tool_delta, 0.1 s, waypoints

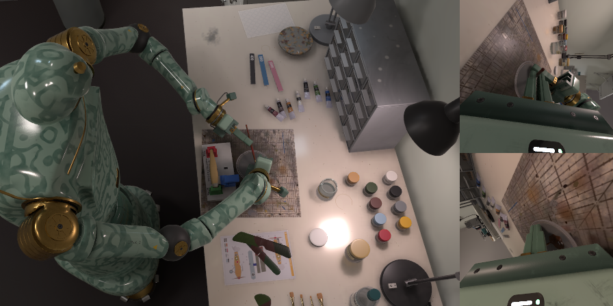R 156 1337 611, 23 67 70, -21 74 -64, 0. L 97 1291 667, 78 45 -44, 17 -82 -55, 4. Base. Camera 1354, 3 90 44, 100 -3 0

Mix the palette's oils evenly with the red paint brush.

R500506505498500500500 L481502489501500501496 B500500500
